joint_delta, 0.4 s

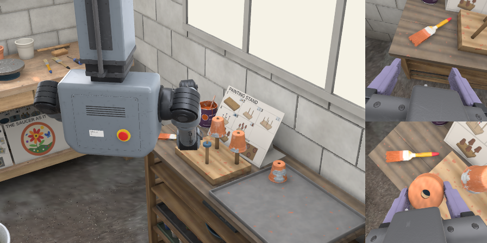R joints 34 -2 -6 72 -7 -77 8, 704 -167 1107, 47 5 -88, 12 -99 0, 65. L joints 38 -7 31 44 -41 -52 -36, 710 132 1019, 50 -58 -65, -76 -65 -1, 94. Torso joints 725. Base. Camera -1544 -476 2300, 87 13 -48, 14 -99 -1

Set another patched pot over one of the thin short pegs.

R498504494457505541500490
